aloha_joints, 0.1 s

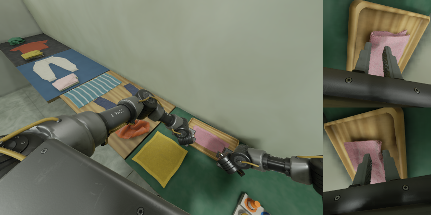R joints 65 21 -120 89 -36 -56 67, 540 -192 49, 57 -11 -82, -80 15 -58, 22. L joints 66 3 -123 71 -28 -42 49, 581 26 49, 57 -11 -82, 80 -15 58, 22. Torso joints 921. Base. Head 25 48. Camera 122 32 815, 61 28 -75, 42 -91 0
[1.153, 0.052, -2.138, 1.244, -0.493, -0.733, 0.862, 0.20, 1.132, 0.371, -2.091, 1.546, -0.625, -0.981, 1.161, 0.20, 0.921, 0.000, 0.000, 0.000, 0.429, 0.841]

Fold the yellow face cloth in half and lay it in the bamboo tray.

[1.206, 0.068, -2.033, 1.303, -0.718, -0.654, 0.943, 0.20, 1.166, 0.407, -1.973, 1.613, -0.855, -0.874, 1.256, 0.20, 0.922, 0.000, 0.000, 0.000, 0.429, 0.841]
